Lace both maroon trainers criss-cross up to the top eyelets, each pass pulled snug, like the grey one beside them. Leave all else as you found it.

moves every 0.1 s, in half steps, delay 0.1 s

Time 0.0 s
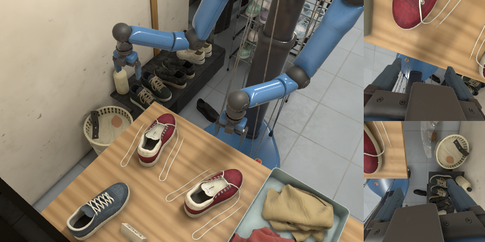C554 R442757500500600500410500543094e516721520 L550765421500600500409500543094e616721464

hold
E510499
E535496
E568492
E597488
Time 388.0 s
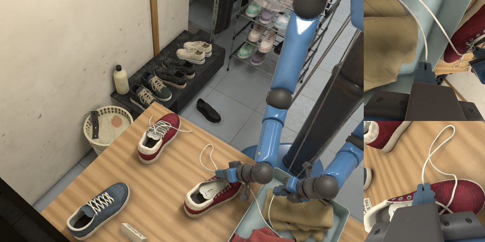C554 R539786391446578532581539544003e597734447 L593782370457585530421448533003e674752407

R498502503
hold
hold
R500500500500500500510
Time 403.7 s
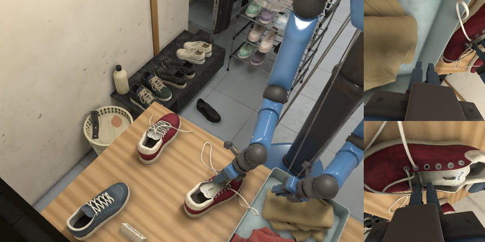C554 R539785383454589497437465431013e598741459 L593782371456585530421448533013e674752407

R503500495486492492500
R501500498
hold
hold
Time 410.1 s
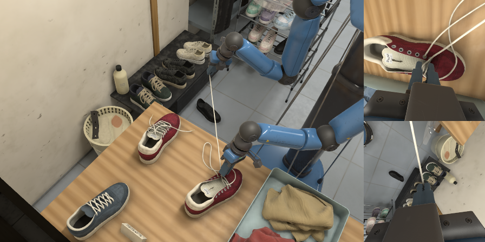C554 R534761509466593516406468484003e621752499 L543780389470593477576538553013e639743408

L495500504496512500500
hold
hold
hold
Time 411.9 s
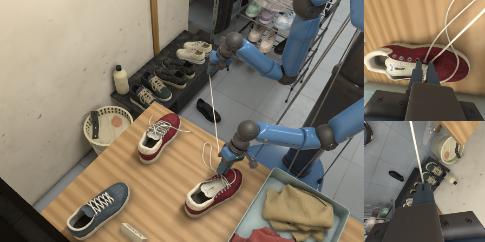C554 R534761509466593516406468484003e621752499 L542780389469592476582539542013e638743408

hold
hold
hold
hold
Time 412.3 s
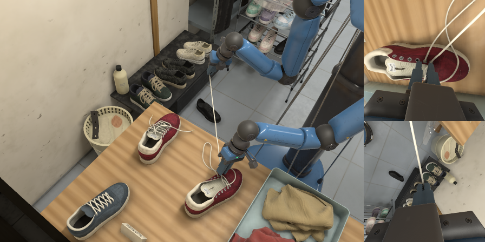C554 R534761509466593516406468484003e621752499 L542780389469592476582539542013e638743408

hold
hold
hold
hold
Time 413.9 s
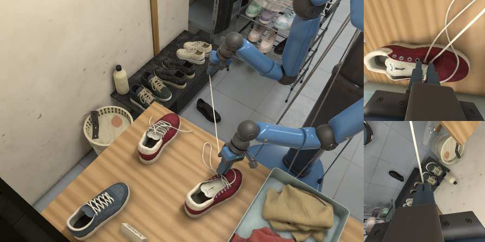C554 R534761509466593516406468484003e621752499 L542780389469592476582539542013e638743408

hold
hold
hold
hold
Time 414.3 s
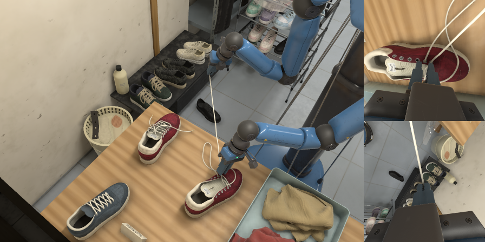C554 R534761509466593516406468484003e621752499 L542780389469592476582539542013e638743408

hold
hold
hold
hold
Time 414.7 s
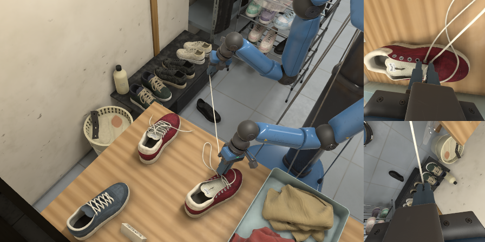C554 R534761509466593516406468484003e621752499 L542780389469592476582539542013e638743408

hold
hold
hold
hold
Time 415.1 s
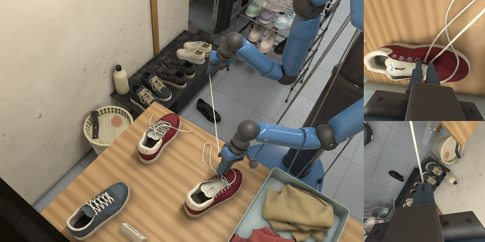C554 R534761509466593516406468484003e621752499 L542780389469592476582539542013e638743408

hold
hold
hold
hold
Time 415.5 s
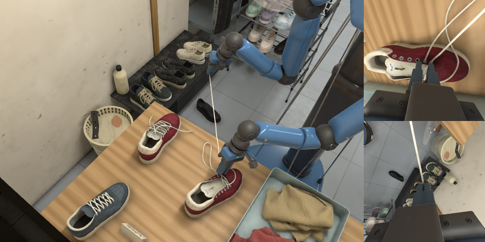C554 R534761509466593516406468484003e621752499 L542780389469592476582539542013e638743408

hold
hold
hold
hold
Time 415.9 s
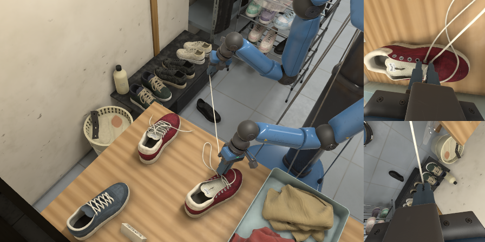C554 R534761509466593516406468484003e621752499 L542780389469592476582539542013e638743408

hold
hold
hold
L497502486498498499497
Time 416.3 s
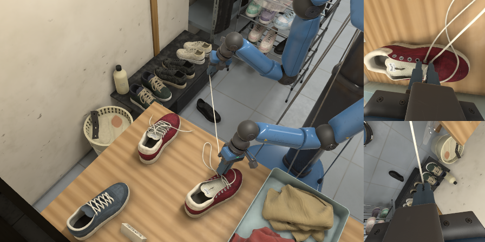C554 R534761509466593516406468484003e621752499 L542780389469592476582539542013e638743408

L493506470497496498500
L488510458497496498500
L488512455497494498500
L488514469
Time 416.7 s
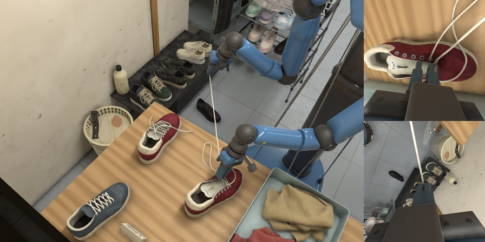C554 R534761509466593516406468484003e621752499 L540782384470592474581538544012e636742407

L495516490
L503516507
L515514514
L519510514
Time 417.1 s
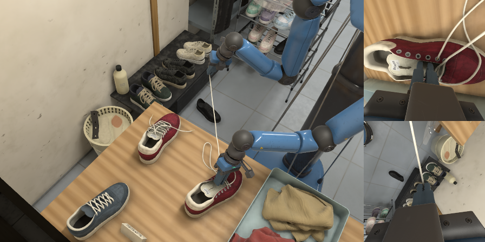C554 R534761509466593516406468484003e621752499 L539785380471592473581538545009e635741406

L519510511
L509512505
L499514502
L495510501
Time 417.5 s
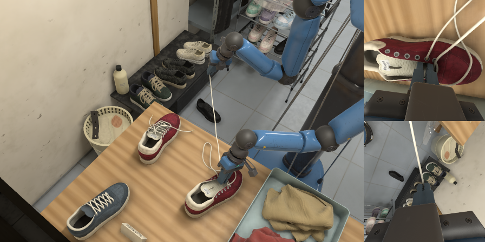C554 R534761509466593516406468484003e620752499 L542788383471592473581539545009e638743407

L498508503
L500506504
L500506504501500498491
hold
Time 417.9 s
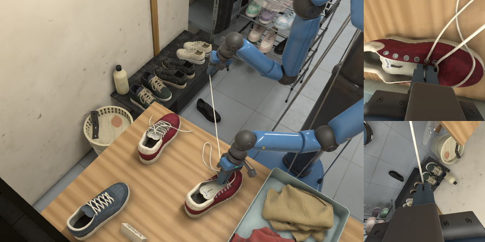C554 R534761509466593516407468484003e621752498 L542789382471592472581539545009e638743407

hold
hold
hold
L499502502
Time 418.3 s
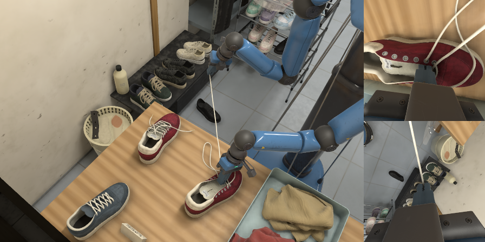C554 R534761509466593516406468484003e621752499 L542789383472592472581538545002e637743407

hold
hold
hold
hold
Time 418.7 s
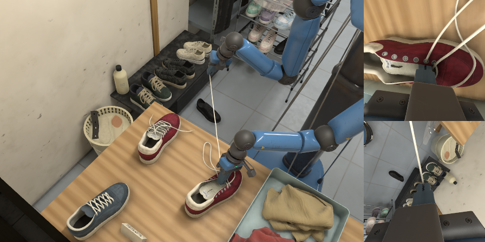C554 R534761509466593516406468484003e621752499 L542789383472592472581538545002e637743407

hold
hold
hold
hold
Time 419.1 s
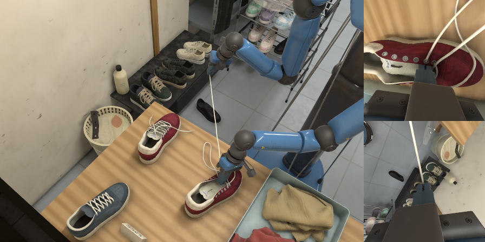C554 R534761509466593516406468484003e621752499 L542789383472592473581538545002e637743407

hold
hold
hold
hold
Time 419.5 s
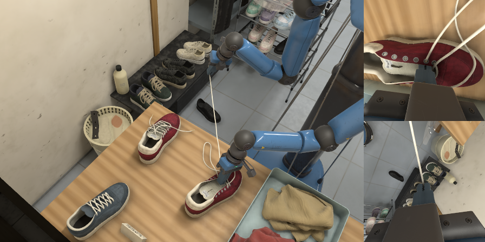C554 R534761509466593516406468484003e621752499 L542789383472592473581538545002e637743407

hold
hold
hold
hold
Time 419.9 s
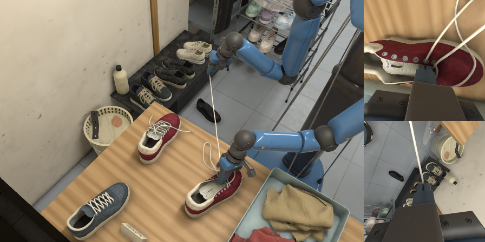C554 R534761509466593516406468484003e621752499 L542789383472592473581538545002e637743407

hold
hold
hold
hold
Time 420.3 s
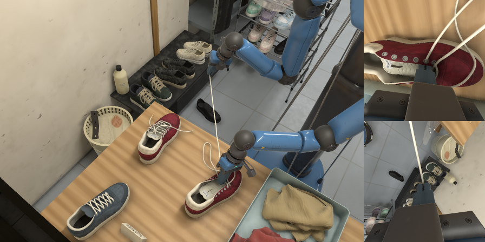C554 R534761509466593516406468484003e621752499 L542789383472592473581538545002e637743407

L499502497
L500506493
L501506491
L501506491497500501500
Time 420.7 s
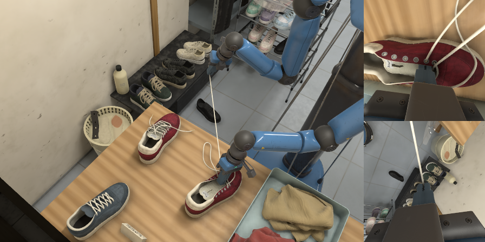C554 R534761509466593516406468484003e621752499 L542790383472592473581538545002e637743406

L503504490487494494500
L505500491477490488500
L506496494473488483500
L505492496473486483500
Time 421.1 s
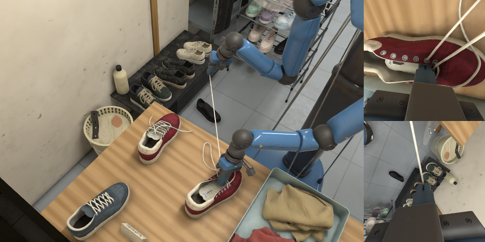C554 R534761509466593516406468484003e621752499 L542790381478590462581539544002e634741409

L505492496473486486500
L507492497473488486500
L507492497473488486500
L507490497475488487500
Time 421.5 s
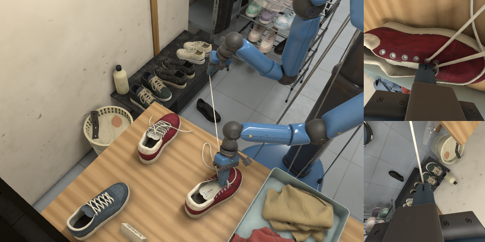C554 R534761509466593516406468484003e620752499 L544788380493581442581539544002e627736412

L505486491483498490500
L504482486491508495500
L507476476497506498500
L513474471
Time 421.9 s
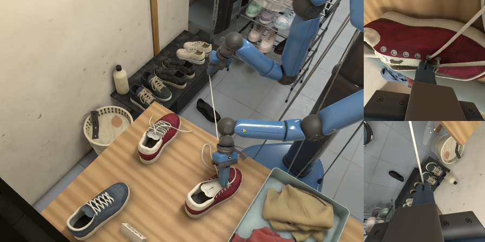C554 R534761510466593516406469484003e620752499 L544786379498575434583538541002e625736413

L519480465
L520492463
L518500466
L513502475500500500511
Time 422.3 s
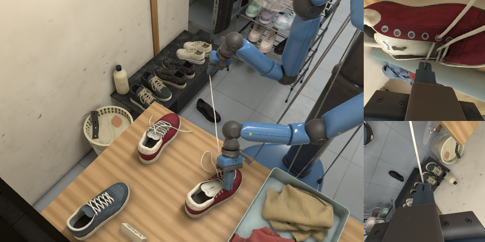C554 R534761509466593516406468484003e620752499 L548782371498575434583538540002e629738410

L508502486
hold
hold
L498500503503500499500
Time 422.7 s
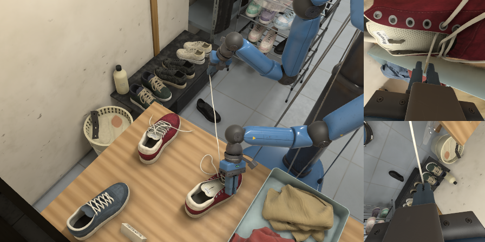C554 R534761509466593516406468484003e620752499 L550782368498575434583538540013e631739409

L492500516514502497500
L487502529526502495500
L481508531527508502500
L481514528522514511500
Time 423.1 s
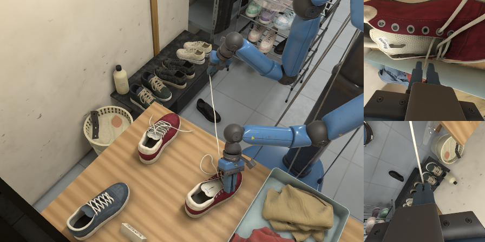C554 R534761509466593516406468484003e621752499 L548783371499581442584532543013e629738409

L484514523519516514500
L489508519520516517500
L492506516519514519500
L495504511517512518500
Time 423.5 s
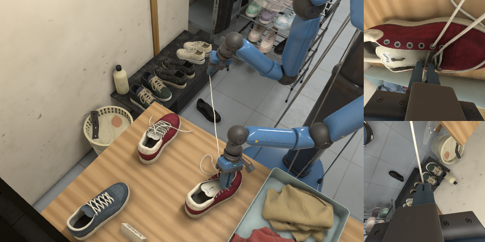C554 R534761509466593516406468484003e620752499 L544785377485589456586534539013e633740408

L497500505
L499500502503502502500
L499500502502500501500
hold
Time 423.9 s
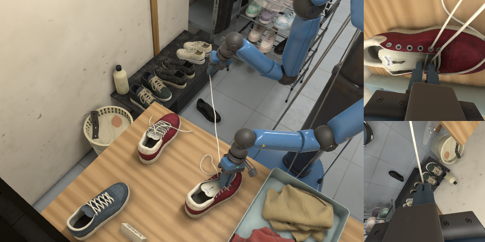C554 R534761509466593516406468484003e621752499 L544786378475590465585538537013e637742407

hold
hold
hold
hold
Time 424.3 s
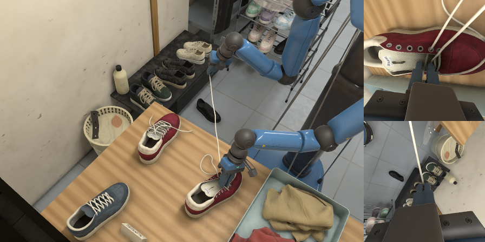C554 R534761509466593516406468484003e621752499 L544786378475590465585538537013e637742407

hold
hold
hold
L501498498496496495500
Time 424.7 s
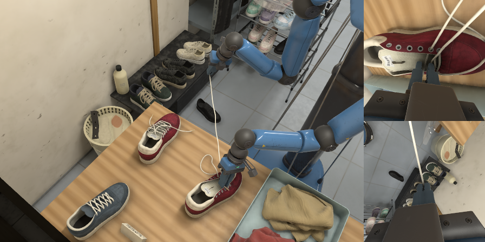C554 R534761509466593516406468484003e621752499 L544786378475590465585538537013e637742407

L502498497492492493500
R500500500 L500500496491492492500
L500502496491492492500
L501500498494494494500
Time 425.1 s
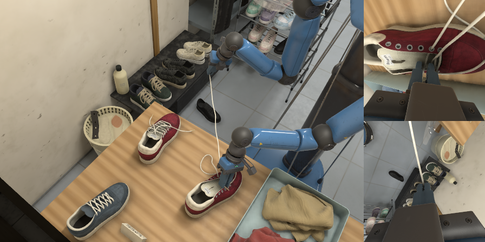C554 R534761509466593516406468484003e621752499 L544786377482589459585536539013e633741407

hold
hold
L500500500500500500487
hold
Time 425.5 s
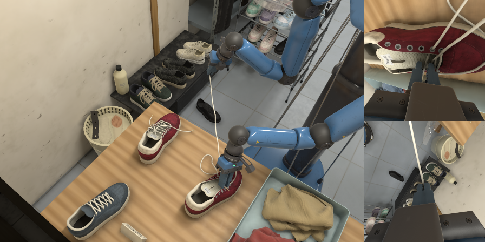C554 R534761509466593516406468484003e621752499 L544786377484589457585535540013e633740408

hold
hold
hold
hold
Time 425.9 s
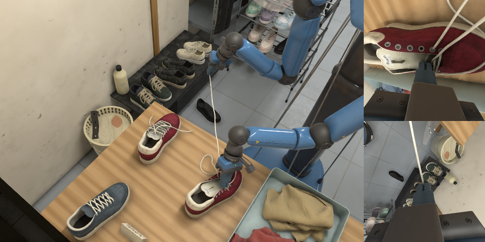C554 R534761509466593516406468484003e621752499 L544786377484589457585535540003e633740408

L503498499
L504492500
L507488500
L512484496
